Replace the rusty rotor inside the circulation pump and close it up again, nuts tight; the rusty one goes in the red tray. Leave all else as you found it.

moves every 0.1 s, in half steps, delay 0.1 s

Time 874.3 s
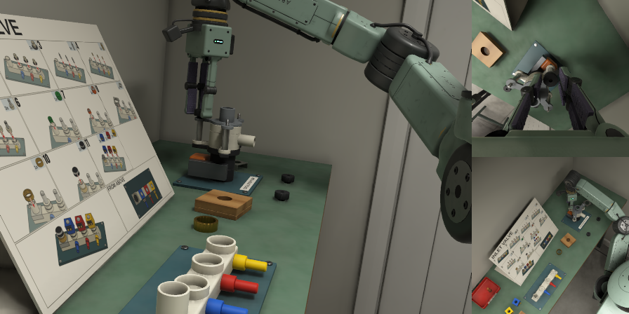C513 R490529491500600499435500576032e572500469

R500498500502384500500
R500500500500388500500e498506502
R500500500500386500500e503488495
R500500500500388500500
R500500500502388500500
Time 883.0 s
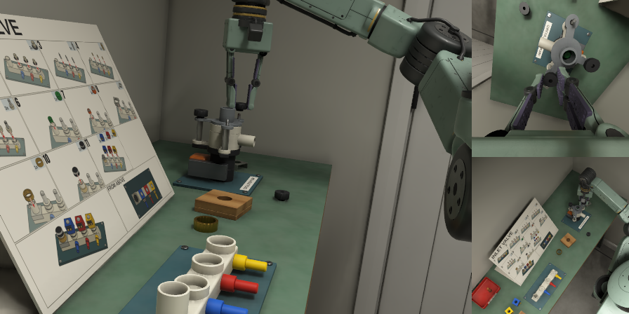C513 R508525499500600500401500486024e586497468

R500512500
R500512500
R500510500
R500506500
hold
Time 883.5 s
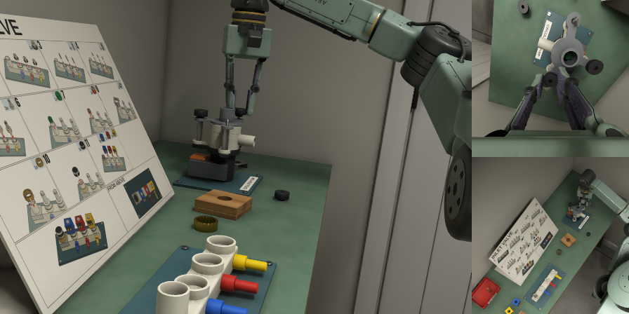C513 R508528500500600500401500486024e587498468

R500502500
hold
R500502500500504500500
R500502500500536500500
R498502500500578500500
R498502500500604502500
R500502500500608502500e505490495
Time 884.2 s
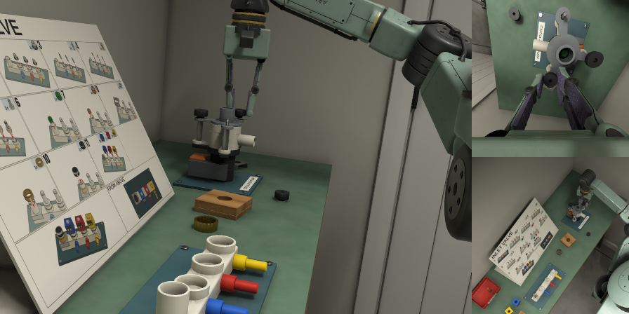C513 R508528499500600500403500523024e588496467

R500502500500608500500e502498500
R500502500500610500500e500504502
R500502500500610500500
R500502500500608500500e500500500
R500502500500586500500
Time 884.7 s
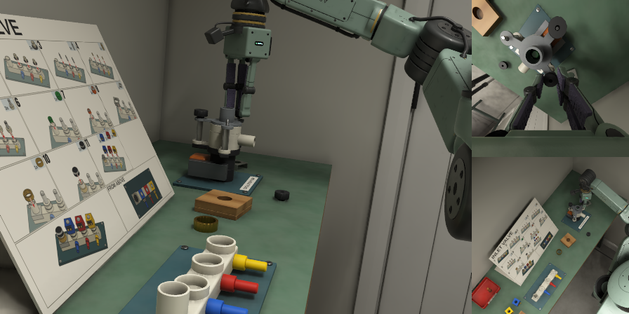C513 R508528499500600500466500594024e588495467

R500502500500558500500e501508504
R500502500500540500500
R500502500500536500500
R500502500500536500500
R500502500500538500500
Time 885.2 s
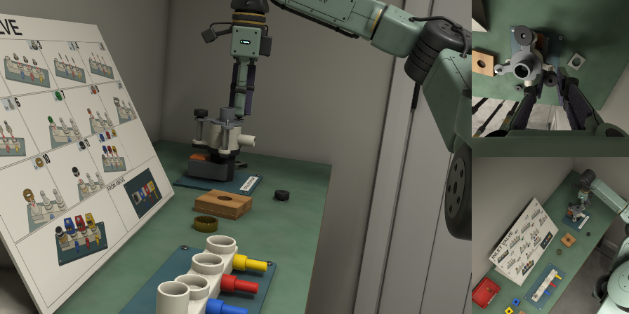C513 R508528500500600500515500599024e588495467

R500502500500560500500e500504502
R500502500500586500500e499510504
R500502500500604500500
R500502500500610500500e502500500
R500502500500612500500e500506502
